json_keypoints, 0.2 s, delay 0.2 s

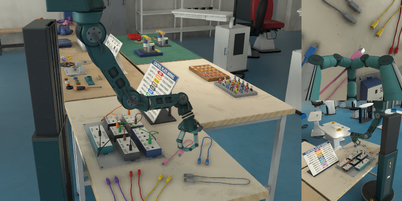R 476 33 889, -27 -43 -86, -96 18 21, 2, tips 0 -10 136, 6 4 133, -9 5 136. Base. Camera 247 -1438 1744, 5 93 -37, 100 -5 0
{"arm": {"points": [507.7, 84.1, 992.9, 486.0, 30.8, 887.0, 465.1, 34.7, 891.6], "thumb": [0.0, -10.1, 136.0], "index": [6.1, 3.5, 132.7], "middle": [-9.0, 5.2, 135.9]}, "base": [0.0, 0.0, 0.000]}

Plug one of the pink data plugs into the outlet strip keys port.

{"arm": {"points": [504.2, 80.6, 1116.7, 504.3, 42.1, 1002.6, 485.9, 49.8, 1001.7], "thumb": [0.0, -2.6, 131.0], "index": [1.6, 1.0, 130.2], "middle": [0.5, -0.3, 128.5]}, "base": [-0.1, 0.0, -0.001]}
